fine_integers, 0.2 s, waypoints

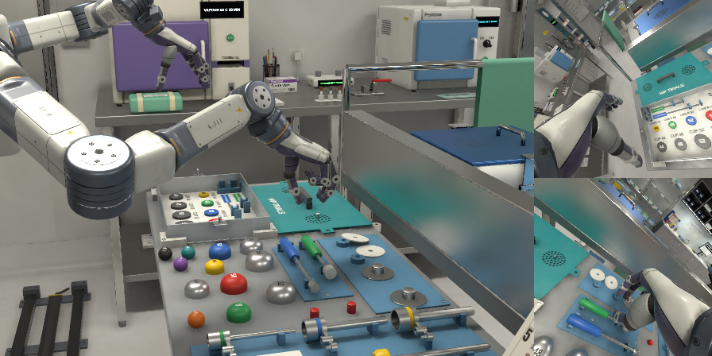R 595 -432 135, 8 -2 -100, 96 -25 8, 28, tips 15 25 124, 24 68 125, 6 68 125, -10 40 66, -21 39 60. L 521 32 293, 0 0 -100, -100 0 0, 96, tips 15 12 123, 21 -106 124, 4 -106 125, -13 -107 122, -28 -104 102. Base. Camera -30 -1433 526, 45 85 -29, 88 -47 -1
59480,-43231,13496,24375,18771,825,2800,1479,2518,12443,2369,6807,12544,591,6829,12538,-1009,4038,6603,-2112,3920,5996,52056,3165,29283,22229,-22189,3,9600,1507,1196,12310,2110,-10564,12424,397,-10618,12530,-1254,-10691,12154,-2814,-10436,10223,0,0,0

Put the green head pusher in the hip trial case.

60059,-43653,8797,24341,18729,858,2785,1457,2526,12455,2364,6827,12550,590,6841,12543,-1014,4042,6610,-2155,3919,6006,52003,3144,29305,22225,-22189,16,9600,1502,1196,12309,2112,-10564,12424,396,-10618,12530,-1257,-10691,12154,-2816,-10435,10223,1,-4,0
